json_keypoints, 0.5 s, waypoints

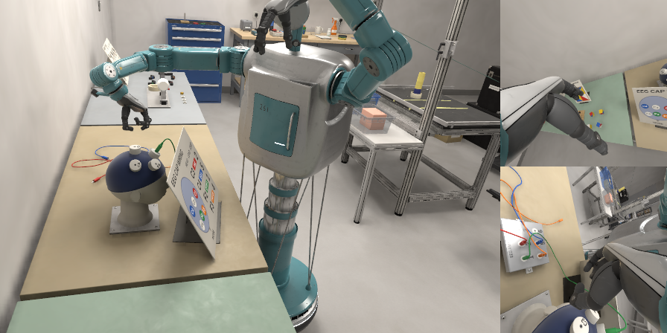R 462 -342 262, 14 33 -93, -99 9 -12, 16, tips 17 25 106, 17 69 108, 6 43 74. L 429 194 646, 0 0 -100, -100 0 0, 96, tips 15 12 123, 21 -106 124, 4 -106 125. Base. Camera 1191 763 793, -70 -56 -45, -65 75 8
{"right": {"points": [444.6, -381.5, 374.3, 479.9, -343.5, 264.5, 443.8, -340.1, 260.2], "thumb": [17.0, 24.9, 106.1], "index": [17.4, 69.4, 107.8], "middle": [6.5, 43.2, 73.7]}, "left": {"points": [428.7, 194.5, 766.2, 370.6, 194.1, 646.3, 486.6, 194.1, 646.2], "thumb": [15.2, 12.0, 123.1], "index": [21.2, -105.7, 124.2], "middle": [4.1, -106.2, 125.3]}, "base": [0.0, 0.0, 0.000]}

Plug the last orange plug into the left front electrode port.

{"right": {"points": [432.9, -421.3, 308.5, 443.9, -411.4, 187.9, 413.3, -391.0, 192.5], "thumb": [17.0, 24.7, 106.2], "index": [17.4, 69.5, 107.7], "middle": [6.5, 43.2, 73.8]}, "left": {"points": [428.6, 194.3, 766.3, 370.5, 193.9, 646.3, 486.5, 193.9, 646.2]}, "base": [0.0, 0.1, 0.000]}
